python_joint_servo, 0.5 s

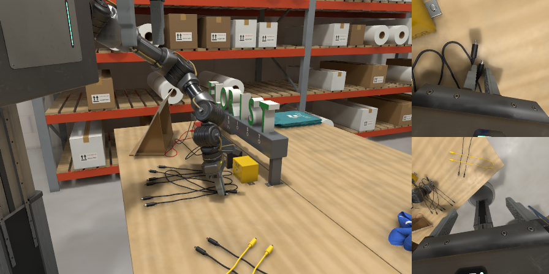R joints 152 7 -126 123 -34 39 -154, 380 -77 534, 0 0 -100, 0 -100 0, 110. L joints 44 51 -86 93 -41 -35 112, 445 359 18, 24 -1 -97, -3 -100 0, 18. Torso joints 918. Base. Camera 580 -557 530, -19 93 -32, 98 20 -1
right.servo_j([2.659, 0.118, -2.201, 2.147, -0.600, 0.688, -2.688])
right.gripper.move(0.110)
left.servo_j([0.761, 0.890, -1.505, 1.622, -0.712, -0.607, 1.958])
left.gripper.move(0.018)
torso.move(0.918)
base.move(0.000, 0.000, 0.000)

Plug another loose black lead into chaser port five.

left.gripper.move(0.000)
